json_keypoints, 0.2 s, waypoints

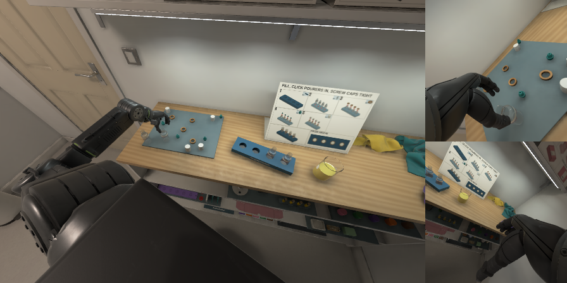R 308 -477 1174, 0 0 -100, 100 0 0, 81, tips 13 -10 103, 18 89 104, 3 90 105, -11 90 102, -24 88 86. L 405 514 962, 1 -3 -100, -98 -18 -1, 51, tips 12 -7 105, 20 -70 105, 5 -71 106, -8 -34 55, -18 -33 50. Base. Head 32 52. Camera 114 40 1472, 52 33 -78, 53 -85 0
{"right": {"points": [307.9, -476.9, 1293.7, 257.4, -476.8, 1173.8, 358.0, -476.8, 1173.7], "thumb": [12.5, -10.4, 103.3], "index": [17.7, 89.0, 104.3], "middle": [3.3, 89.6, 105.3], "ring": [-10.5, 89.9, 102.2], "little": [-23.7, 87.8, 85.8]}, "left": {"points": [403.4, 517.1, 1082.0, 370.1, 507.3, 961.9, 439.4, 520.4, 962.3], "thumb": [12.5, -7.5, 104.6], "index": [20.1, -70.4, 105.5], "middle": [5.2, -70.9, 105.7], "ring": [-8.2, -33.8, 55.1], "little": [-17.9, -32.9, 49.9]}, "base": [0.0, 0.0, 0.000], "head": [0.563, 0.902]}

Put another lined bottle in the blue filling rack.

{"right": {"points": [308.2, -476.9, 1293.7, 257.7, -476.8, 1173.8, 358.3, -476.8, 1173.6]}, "left": {"points": [397.6, 526.8, 1085.6, 363.3, 519.3, 965.6, 432.3, 534.0, 965.7], "thumb": [12.4, -6.9, 104.6], "index": [20.1, -70.6, 105.5], "middle": [5.2, -71.1, 105.7], "ring": [-8.3, -33.8, 55.3], "little": [-17.8, -32.9, 50.5]}, "base": [-0.1, 0.0, 0.000]}
